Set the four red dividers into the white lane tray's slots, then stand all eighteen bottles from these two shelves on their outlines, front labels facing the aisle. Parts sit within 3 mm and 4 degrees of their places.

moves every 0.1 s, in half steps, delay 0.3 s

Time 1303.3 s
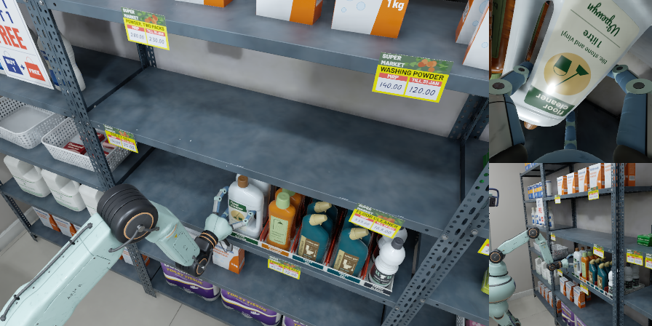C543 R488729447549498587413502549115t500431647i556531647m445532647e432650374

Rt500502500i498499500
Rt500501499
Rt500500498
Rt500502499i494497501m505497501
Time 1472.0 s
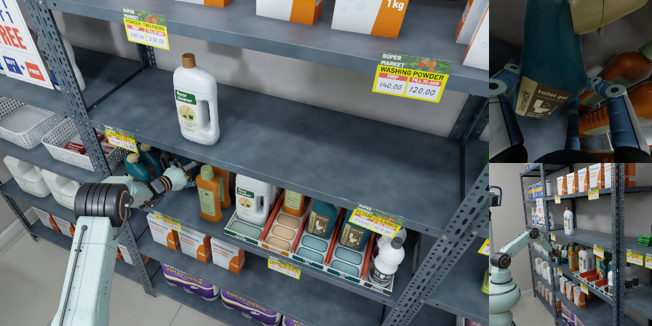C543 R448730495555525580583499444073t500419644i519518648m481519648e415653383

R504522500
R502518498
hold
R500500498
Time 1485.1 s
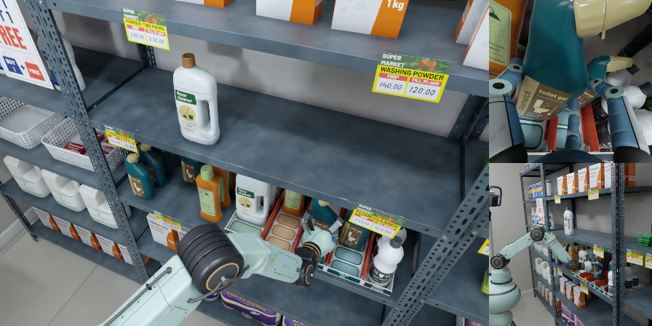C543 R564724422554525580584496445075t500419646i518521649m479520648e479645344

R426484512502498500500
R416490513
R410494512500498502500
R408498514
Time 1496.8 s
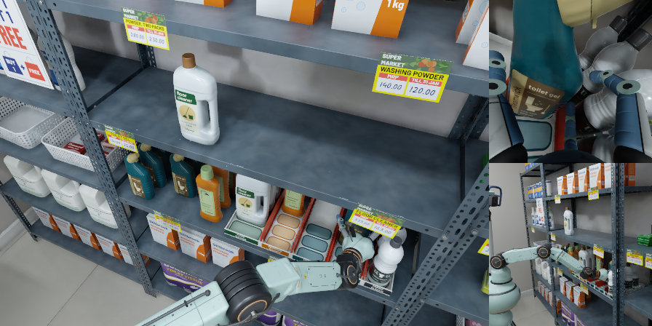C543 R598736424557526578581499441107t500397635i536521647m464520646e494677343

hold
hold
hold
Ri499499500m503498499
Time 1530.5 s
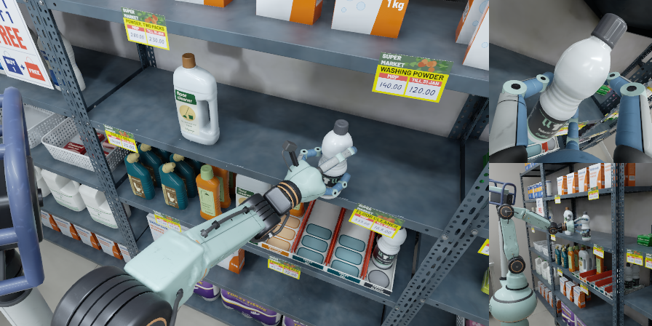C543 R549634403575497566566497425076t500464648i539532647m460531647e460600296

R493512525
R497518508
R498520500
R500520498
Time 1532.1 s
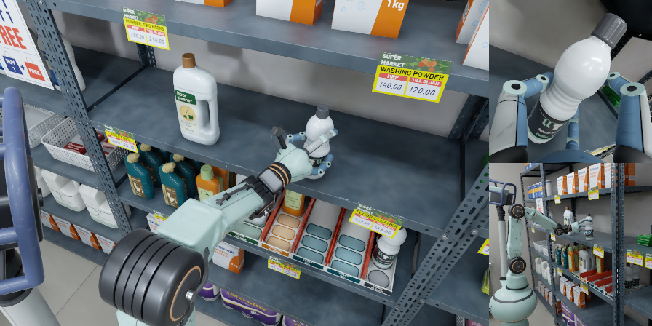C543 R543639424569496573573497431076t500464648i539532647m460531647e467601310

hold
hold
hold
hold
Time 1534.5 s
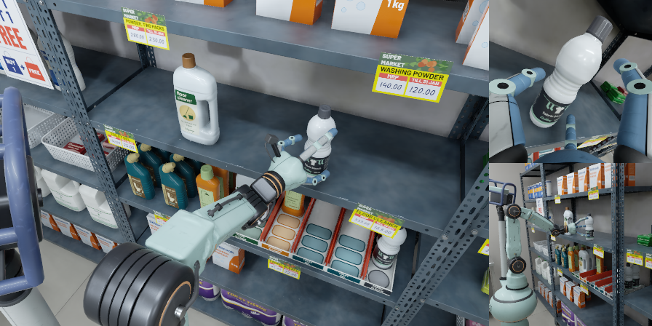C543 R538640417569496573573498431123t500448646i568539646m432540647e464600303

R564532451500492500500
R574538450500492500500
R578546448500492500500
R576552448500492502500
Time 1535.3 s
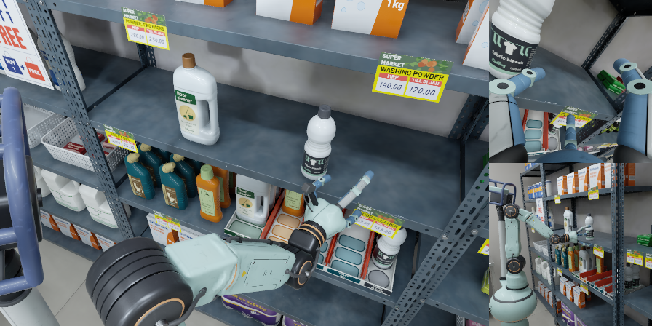C543 R559654393561498579579498439123t500448646i568539646m432540647e465600306

R544590463
R539598472
R536600484498504500500
R533604496498506502500
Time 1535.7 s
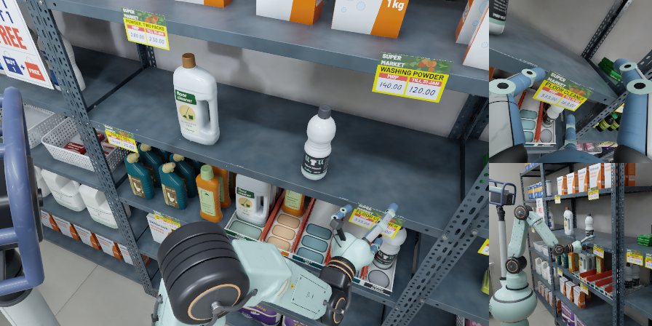C543 R572670383557498582582498443123t500448646i568539646m432540647e485604314

R532602503500508502500
R533600512500510500500
R534600518500510500500
R536598520500510502500
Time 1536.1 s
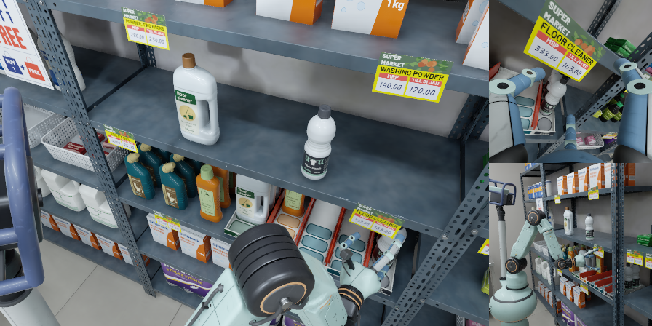C543 R579690379558499581581498442123t500448646i568539646m432540647e508615321

R538600522498510502500
R539592528498510500500
R539580532500508500500
R533556532500506502500
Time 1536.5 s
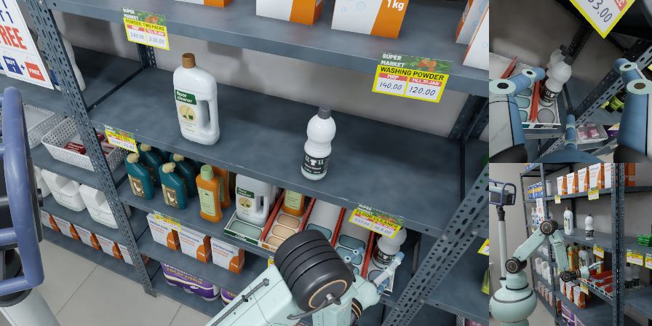C543 R588714382564499577577499436123t500448646i568539646m432540647e526632330

R525534527500504504500
R512514515
hold
hold
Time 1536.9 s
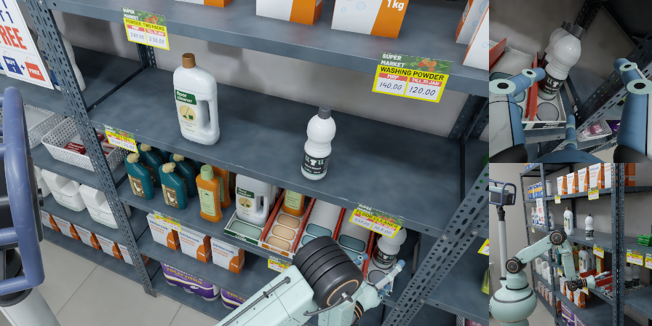C543 R597732389568499573573499432123t500448646i568539646m432540647e534648339

hold
Rt500486501i494496500m505496500
Rm506496501
Ri494496500m506496500
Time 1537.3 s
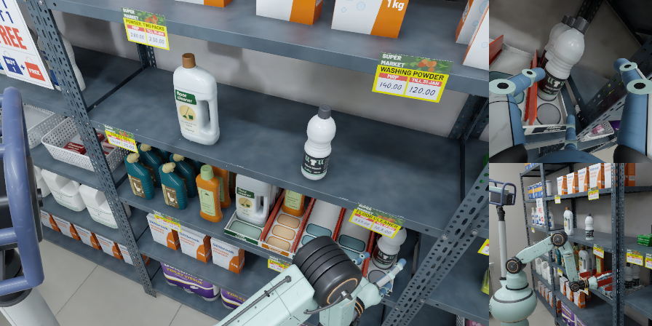C543 R598734391569500573573500431123t500448646i568539646m432540647e535650340

Ri494496500m507496500
Ri495497500
hold
hold
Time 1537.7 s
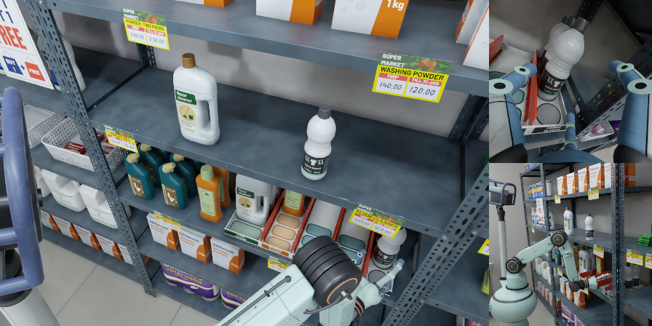C543 R598734391569500573573500431121t500435647i561535647m439535647e535650340

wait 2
R510500515
R521500532
R527502545
R533500550
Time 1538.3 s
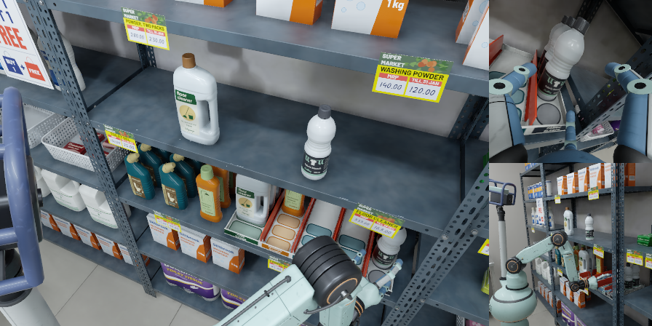C543 R599734391569500573573500431115t500435647i557533647m443533647e535650340

R533500546500502500500
R532500540
R530500536
R531500534
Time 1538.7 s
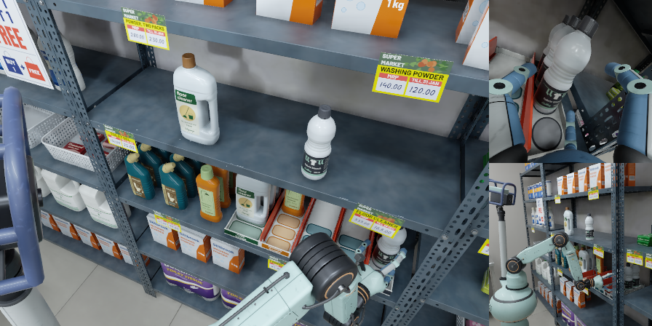C543 R605733401569500572572500431115t500435647i557533647m443533647e534652344

R527500529
R522500522
R511500511
R504500502
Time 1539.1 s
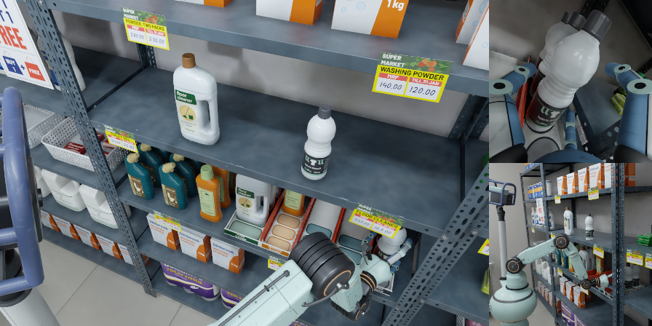C543 R612734409569500572572500431115t500435647i557533647m443533647e534656347

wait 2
Rt500506500i492495500m508495500
Rt500527501i480489501m519489501
Rt500530500i481489500m519489500
Rt500525499i486492500m514492500
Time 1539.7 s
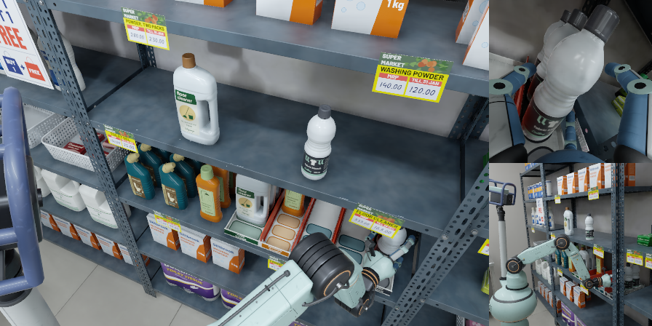C543 R615734411569500572572500431115t500435647i557533647m443533647e534658347

Rt500525496i490494499m513492498
Rt500530493i487490498m515489497
Rt500531491i488489498m513488497
Rt500532490i490488498m511488498
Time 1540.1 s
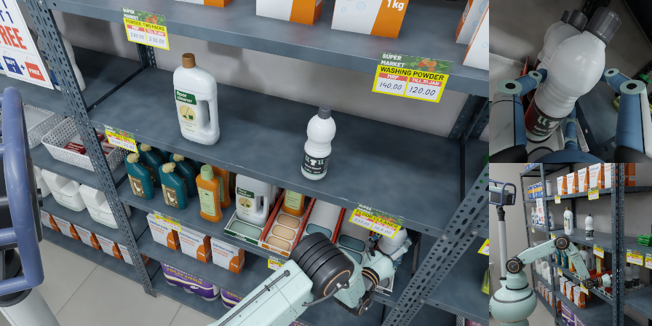C543 R614733411569500572572500431081t500454649i542526647m458526647e534657347

Rt500532489i491487498m509487498
hold
hold
R502494500
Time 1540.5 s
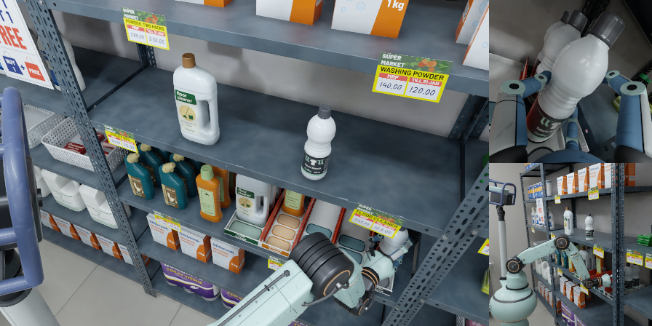C543 R614733411569500572572500431076t500461648i541529647m460529647e534657347

R500488500
R500488500
hold
hold
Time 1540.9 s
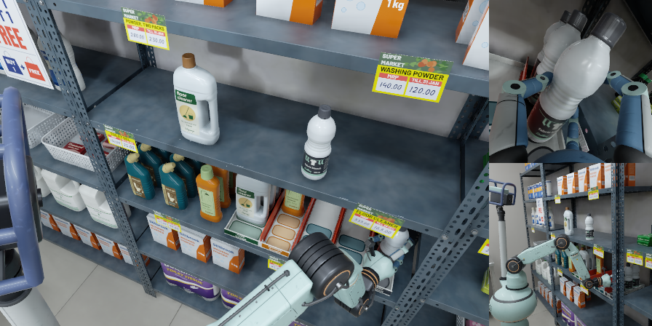C543 R614733411569500572572500431077t500463648i541531647m460531647e534657347

hold
hold
hold
hold
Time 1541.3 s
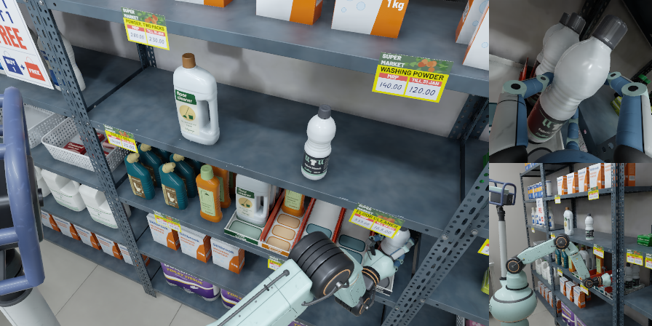C543 R615732411569500572572500431077t500464647i540532647m459531647e534656347

R498496498500500498500
R494492495
R491486491500500496500
R487480487501500494500
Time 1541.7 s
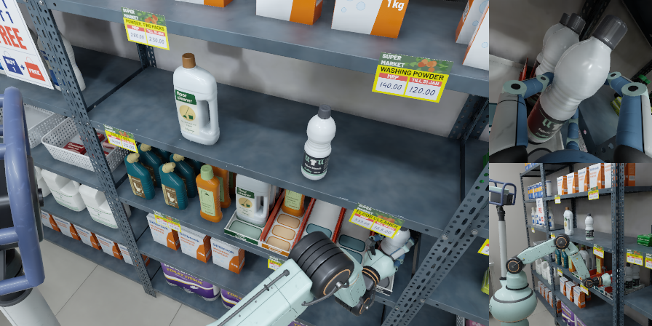C543 R615732411569500572572500431077t500464647i540532647m459531647e534656347

R485472474
R480464462500500498500
R475458449
R470458442
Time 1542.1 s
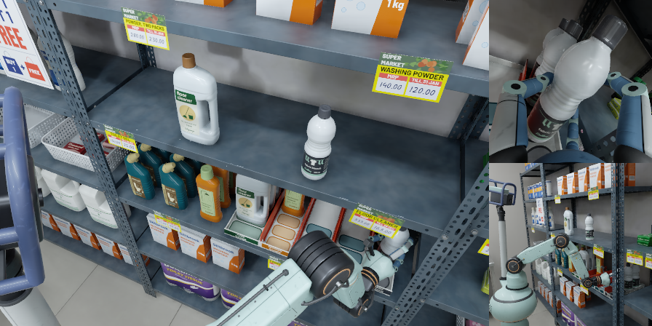C543 R613730409569498572572498431077t500464647i540532647m459531647e533654346

R467468438
R465480434500502500500
R466480426
R470472422500502498500
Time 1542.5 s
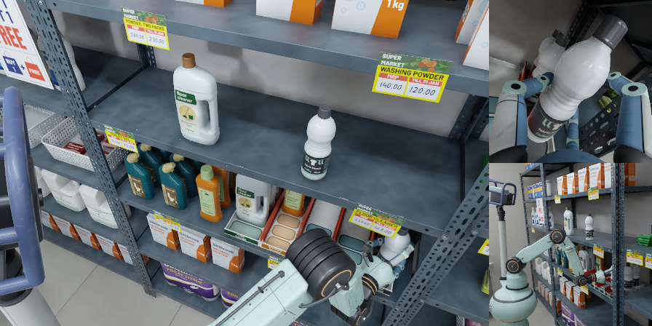C543 R607722399570498572572497430077t500464647i540532647m459531647e531644340

R474456425500502498500
R475442431500502500500
R474422445500504500500
R473408457
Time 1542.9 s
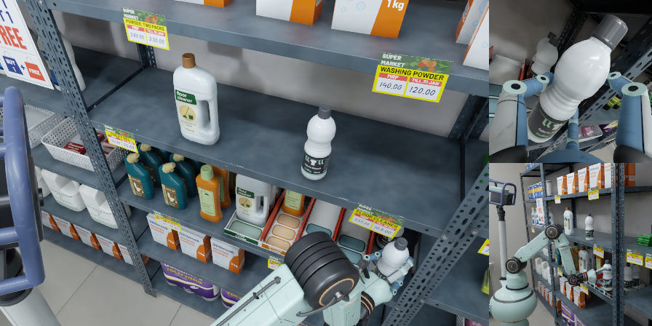C543 R600717383571498571571497429077t500464647i540532647m459531647e529636332

R471400473500502500500
R471396487
R470394501502504500500
R469396509
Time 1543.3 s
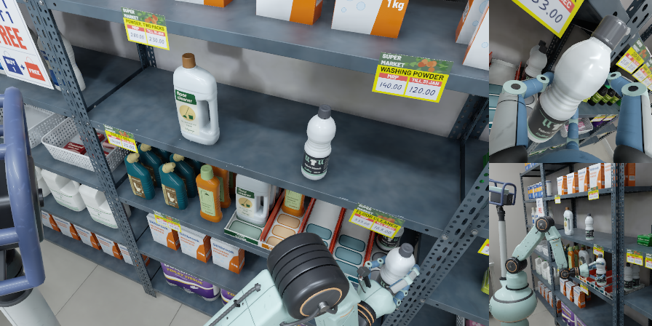C543 R594701370572498569569496428077t500464647i540532647m459531647e518622322

R464400516500504500500
R457402521500506498500
R445410526500508498500
R436420531500508500500
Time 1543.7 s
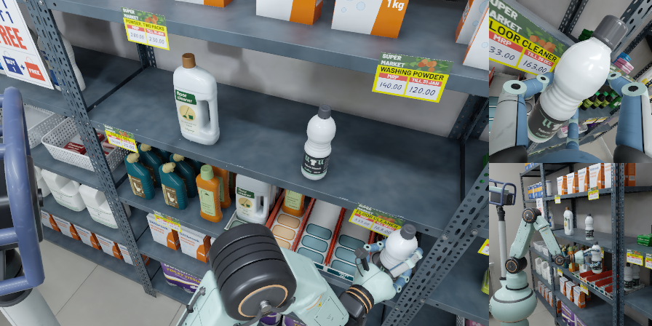C543 R587679369574498568568497426077t500464647i540532647m459531647e495608316

R426430536502506500500
R421440540502506500500
R421440542500506500500
R423442542
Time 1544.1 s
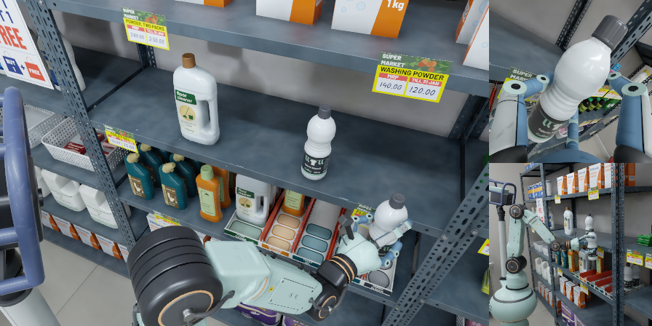C543 R576659375577498563563496423077t500464647i540532647m459531647e470601309

R425444542
R427450544500496500500
R429458546500494500500
R430466549502494500500
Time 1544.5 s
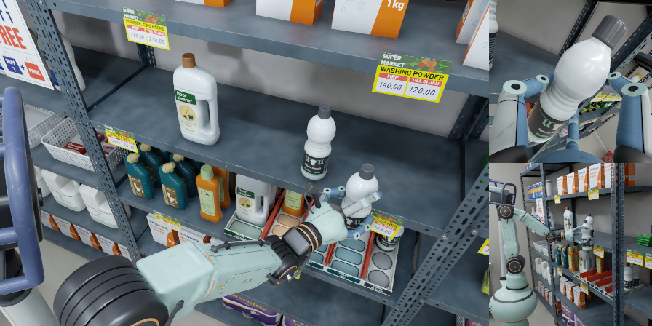C543 R559646384580497560560496420077t500464647i540532647m459531647e456600297

R432474553502494500500
R434480555500492500500
R433484561500492498500
R436488565500492498500
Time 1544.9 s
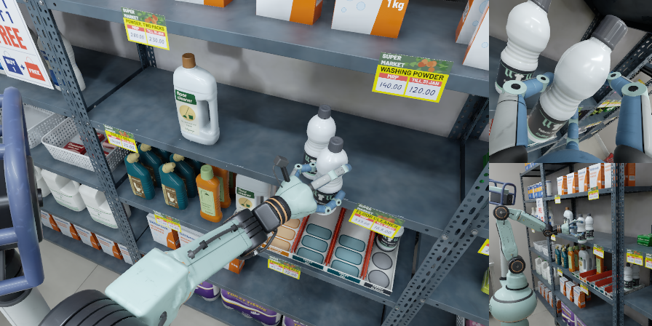C543 R542637394578497562562497422077t500464647i540532647m459531647e455601288

R446492573500492500500
R457492580500492500500
R466492587500492500500
R476494590500492500500
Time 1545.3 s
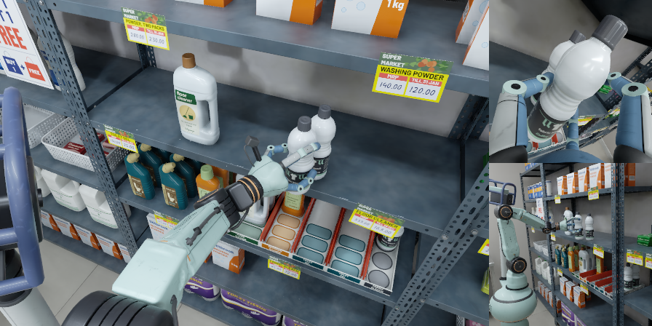C543 R528634408575497566566496425077t500464647i540532647m459531647e461600290

R486498575500494498500
R490504551502494498500
R495512526502496500500
R499518506
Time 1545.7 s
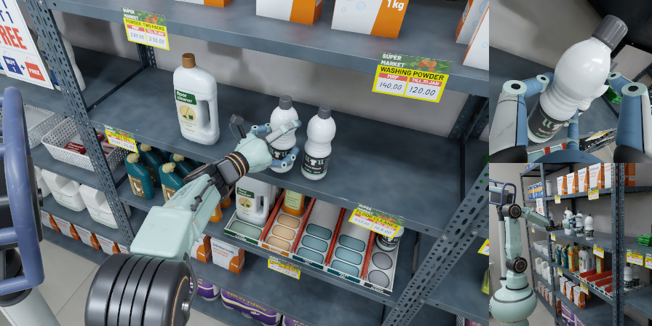C543 R521633424572497569569497428077t500464647i540532647m459531647e465600304

R500520500
R500520498
R500512500
hold
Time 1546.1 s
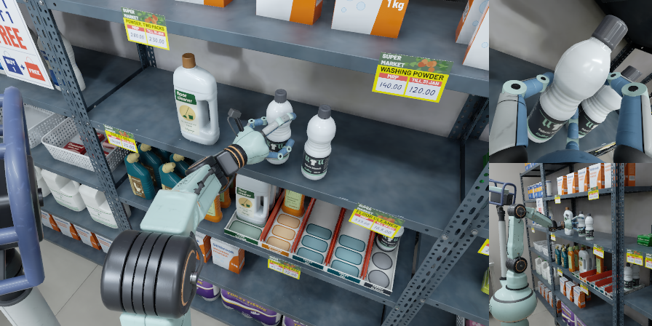C543 R519635435570497572571497430077t500464647i540532647m459531647e466601312

R500498498
hold
hold
hold
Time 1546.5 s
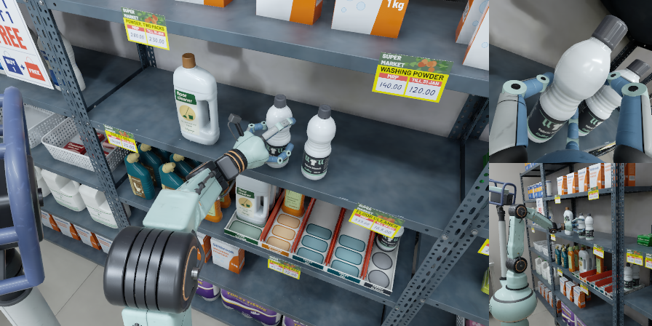C543 R519638435570497572572497430077t500464647i540532647m459531647e466601313

hold
R500500500
R500504500
hold
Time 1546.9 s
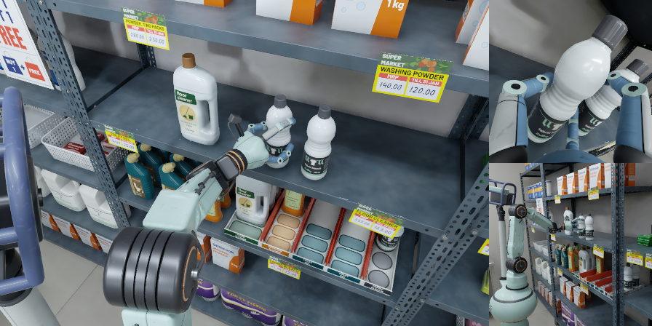C543 R519638435570497572572497430077t500464647i540532647m459531647e466601313

hold
hold
hold
hold
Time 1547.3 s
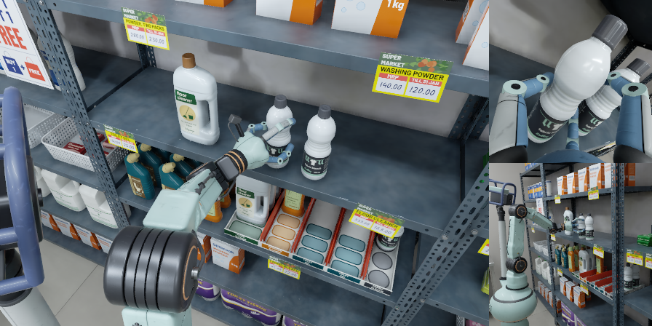C543 R519639435570496572572497430077t500464647i540532647m459531647e466601314

Rt500476499i512507500m488507500
Rt500472499
Rt500470499i514509499m485508499
Rt500483498i510506500m489506500
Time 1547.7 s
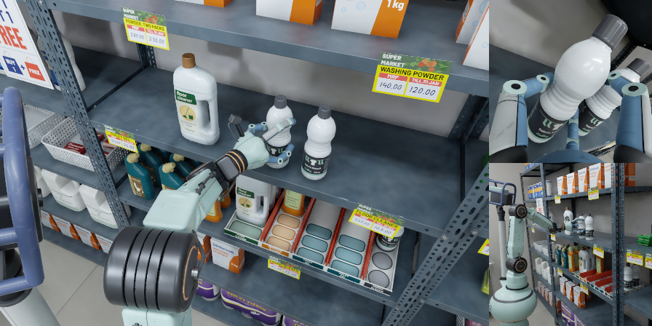C543 R519639435570497572572497430077t500464647i540532647m459532647e466601314

R500500500t500501500i508501501m492501501
Rt500509500i508498501m493498501
Rt500511500i508498500m492499500
Rt500507500i508499500m492500500
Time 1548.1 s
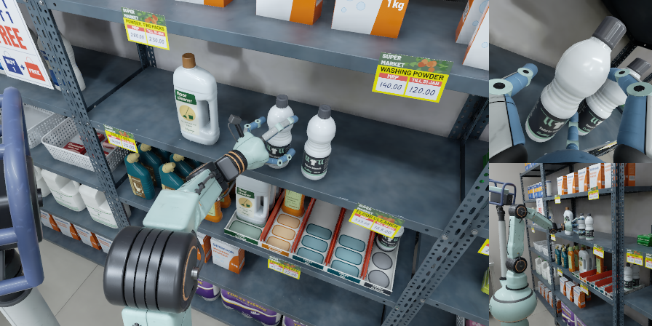C543 R519639435570497572572497430117t500434646i554540647m445539647e466601314

Ri508501499m493502499
Rt500502500m495501499
Rt500502500
hold
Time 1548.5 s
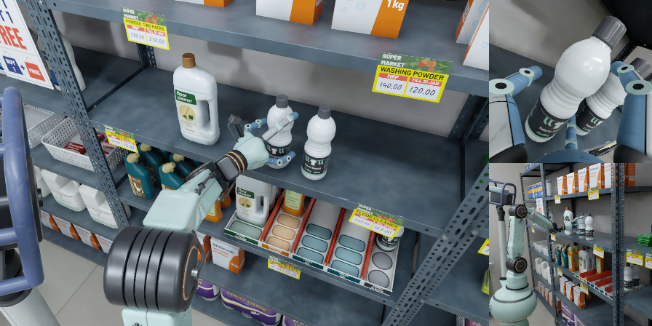C543 R519639435570497572572497430121t500444646i564539647m435539647e466601314

R496500496
R484500480t500501500
R470500463
R465500452
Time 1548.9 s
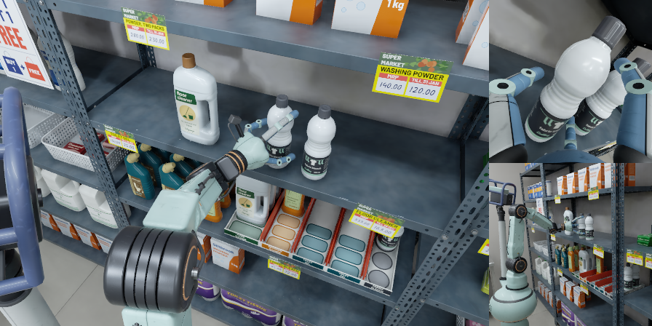C543 R519639435570497572572497430126t500447646i569540647m431540646e466601314

R473500449500500502500
R504504448500498502500
R538506446500494502500
R566510447500492502500
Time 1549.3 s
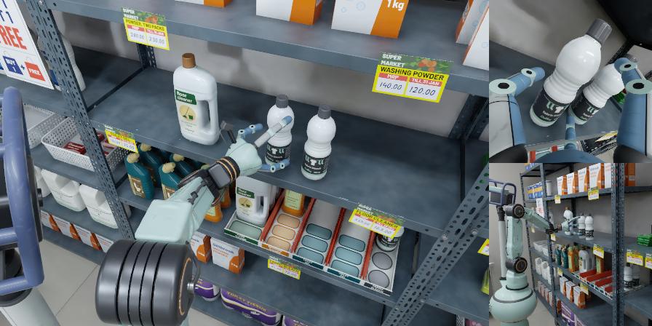C543 R514639427570497572572497430125t500448646i569540647m431540646e466600307

R580512448500492500500
R585516455500494500500
R585520461500494500500
R583522461500494500500
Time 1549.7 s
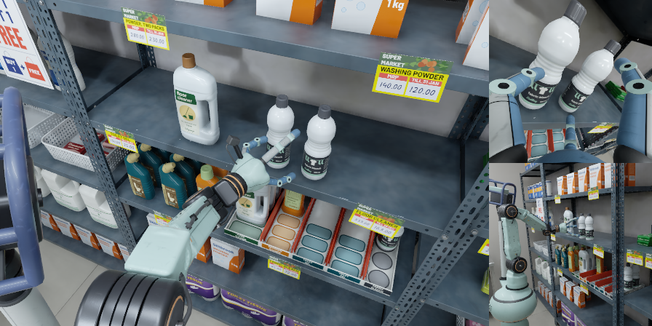C543 R520641416567497575574498433125t500448646i569540647m431540646e463600295

R581526459500494500500
R577532454500492500500
R574538450500492500500
R574546448500492500500
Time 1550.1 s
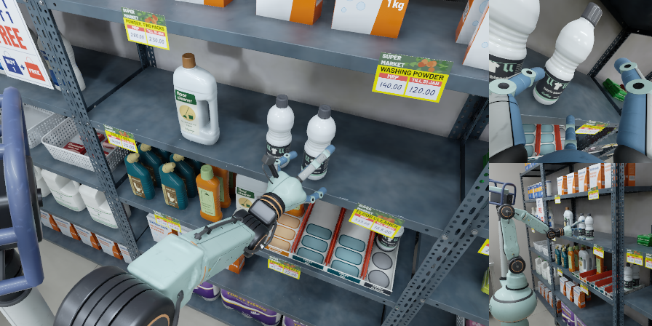C543 R538645406563498578578497437125t500448646i569540647m431540646e459600296

R572554448498494500500
R570562449500494502500
R566570451500494502500
R557580456
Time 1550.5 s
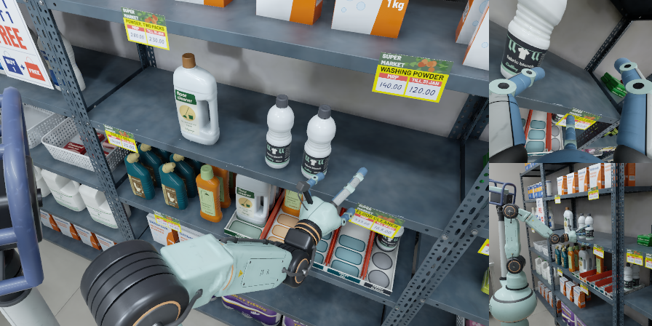C543 R555654395558498582582497442125t500448646i569540647m431540646e464600305

R551588461
R546592469500502500500
R545596477500504500500
R545598489500508500500
